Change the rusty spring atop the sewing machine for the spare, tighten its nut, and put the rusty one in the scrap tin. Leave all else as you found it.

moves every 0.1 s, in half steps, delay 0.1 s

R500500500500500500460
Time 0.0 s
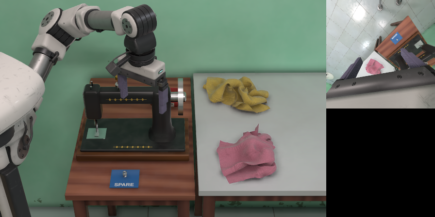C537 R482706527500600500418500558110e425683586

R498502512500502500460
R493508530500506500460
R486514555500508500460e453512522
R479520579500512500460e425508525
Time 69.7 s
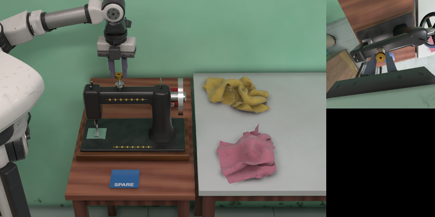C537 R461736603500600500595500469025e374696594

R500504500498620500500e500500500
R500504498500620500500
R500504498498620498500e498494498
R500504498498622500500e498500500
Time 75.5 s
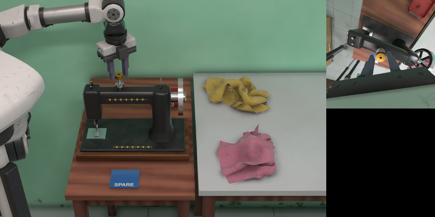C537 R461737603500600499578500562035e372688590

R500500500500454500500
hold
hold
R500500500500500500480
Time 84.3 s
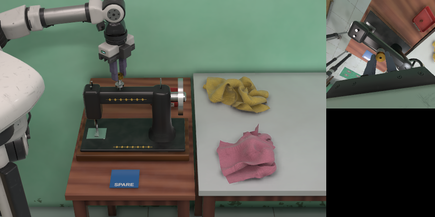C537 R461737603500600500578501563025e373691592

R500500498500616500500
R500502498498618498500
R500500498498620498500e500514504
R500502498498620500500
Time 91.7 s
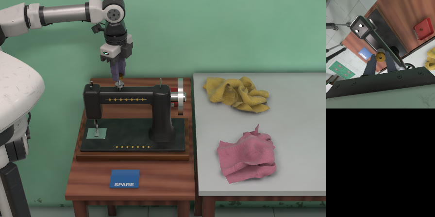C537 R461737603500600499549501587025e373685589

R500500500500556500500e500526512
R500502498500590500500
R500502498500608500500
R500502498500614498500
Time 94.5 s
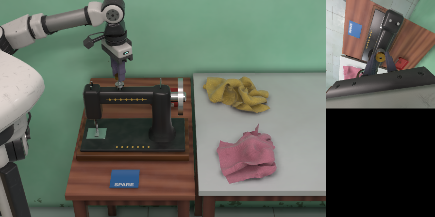C537 R461737603500600500449500586025e374700595

hold
R500500500
hold
hold
hold
R500500500500500500510
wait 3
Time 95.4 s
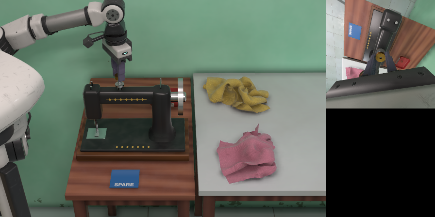C537 R461737603500600500451500587028e374701595

hold
hold
R500500500500498500500
R500500500500472500500
R500502498500434502500
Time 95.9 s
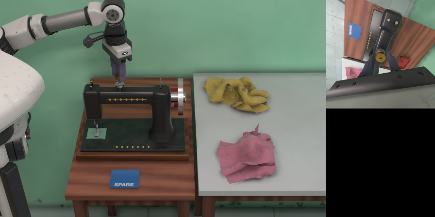C537 R461737603500600500445500584035e374700595

R500502498500404502500
R500502500500390500500
R500500502500384500500
R500500500500382500500e495456484
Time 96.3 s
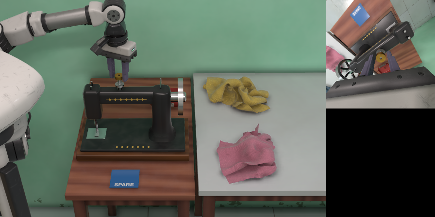C537 R461737603500600500403500526035e373695593

R500498500500380500500
R498498500500380500500
R500500500500382500500e498490496
R500500500500382500500e500496498
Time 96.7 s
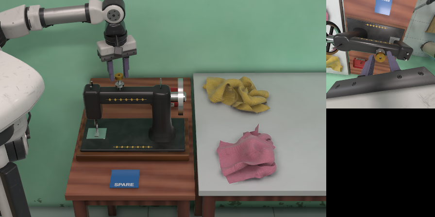C537 R461737603500600499416499445035e373687590

R500500500500382500500e500510504
R498500500500382502500e500500500
R500500500500382502500e502508504
R502500500502380500500e500496498
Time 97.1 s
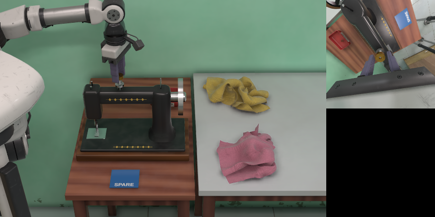C537 R461737603499600499484499401035e373688591

R502500500502380500500e498502500
R500500500500382500500e498496498
R500500500500382500500e500504502
R500500500500382500500e498500500
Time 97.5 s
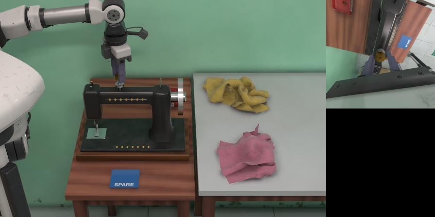C537 R461737603500600499562500422035e373688591

R500500500500382500500e500496498
R498500500500382500500e500500500
R498500500500380502500e500500500
R500500500500380502500e500504502
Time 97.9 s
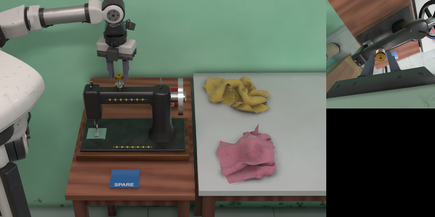C537 R461737603500600499600500493035e372688591

R500500500500382500500
R500500500500382500500e500502500
R500500500500390500500e500500500
R502502500500402500500
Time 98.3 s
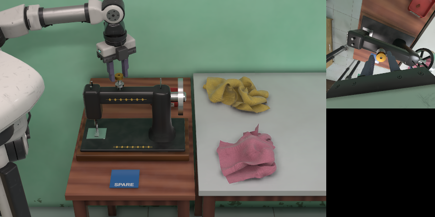C537 R461737603500600499573500568035e372688590

R500500502500432502500
R500498500500468500500
hold
R500502500500500500480
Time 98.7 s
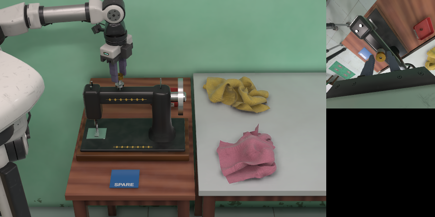C537 R462737603500600499549500587035e372685589

hold
R500500500
hold
hold
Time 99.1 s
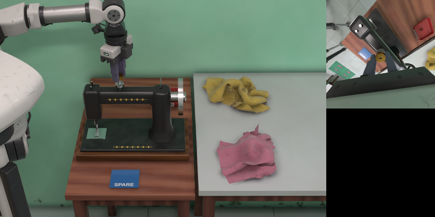C537 R462737603500600499549500587025e372685589

hold
R498500500500502500500
R498500500500528500500
R498500500500564500500
R500500500500594500500e501538516
R500500500500610500500
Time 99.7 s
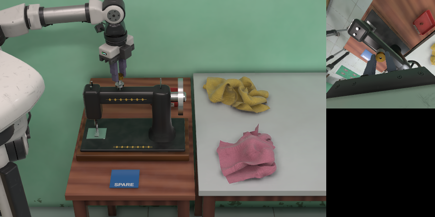C537 R462737603500600500572500570025e373689591

R500500500500616500500
R500500498500616500500
R500500498498616500500
R500500498498616500500e502518506
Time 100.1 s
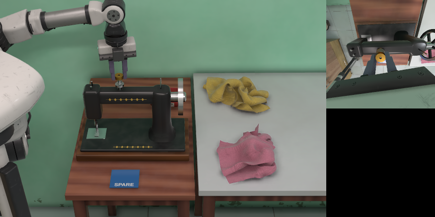C537 R461737603500600500600500496025e373696594

R500500500498616500500e500508502
R500500500498616500500e500506502
R500500500498616498500e498496498
R500500498498616498500
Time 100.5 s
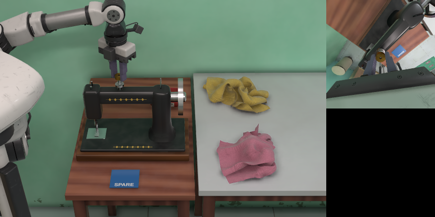C537 R461737603499600500566500425025e374697594

R500500498498616500500e500500500
R500500498498616500500e500498500
R500500498498616500500
R500500498498616500500e500500500
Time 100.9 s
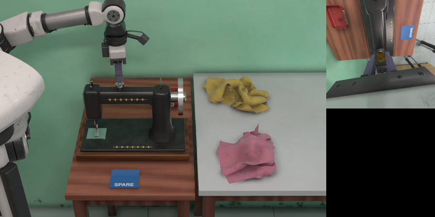C537 R461737603499600500491500400025e374697594

R500500498498616500500e500502500
R500500498498616500500e502506502
R500500498498608500500e500498500
R500500498498598500500
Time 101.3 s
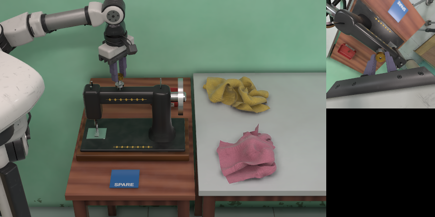C537 R461737603500600501421500438025e373697594

R500500498498586500500
R500500498498578502500e500494498
R500500498498566502500e500482494
R500500498498556502500
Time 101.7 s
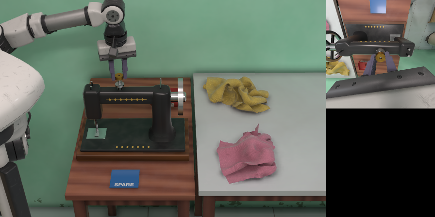C537 R461737603500600500401500486025e373697594

R500500498498544502500
R500500498498536502500
R500500498500524500500
hold
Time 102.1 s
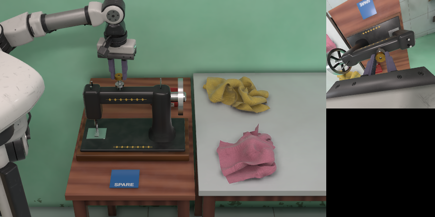C537 R461737603500600500402500521025e373698594

hold
R500500498498502500520
hold
hold
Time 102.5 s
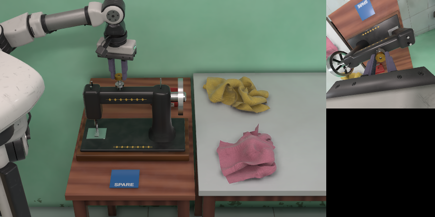C537 R461737603500600500403500523025e374698594

hold
hold
R500488500
R500470500
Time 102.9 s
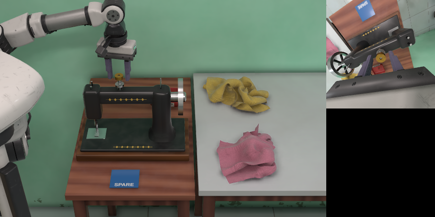C537 R461737603500600499403500524045e374698594

R498448490
R499432478
R499436466
R500450458
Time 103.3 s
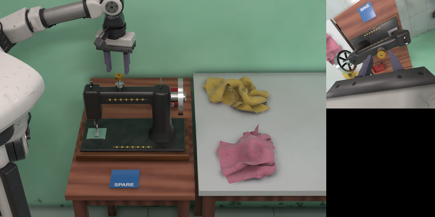C537 R461728601500600499403500524045e374694593

R499468462
R499480474
R501490486
R500496494
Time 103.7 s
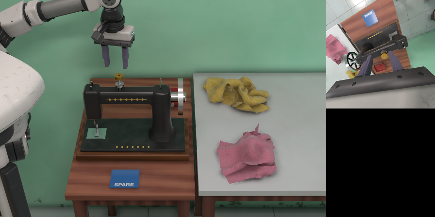C537 R461720594500600499403500524045e375689591

hold
hold
hold
hold
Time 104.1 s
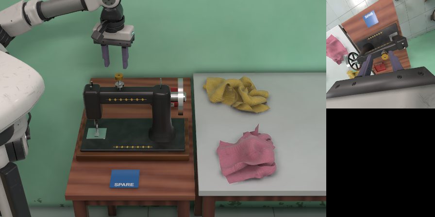C537 R461720593500600499403500524045e375689591

hold
hold
hold
hold
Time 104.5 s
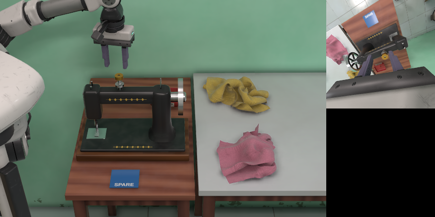C537 R461720593500600499403500524045e375689591

hold
hold
hold
hold
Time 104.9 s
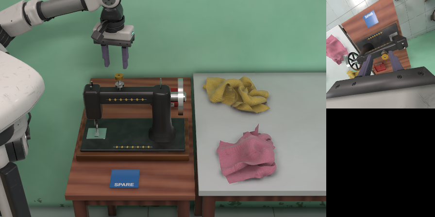C537 R461720593500600499403500524045e375689591

done
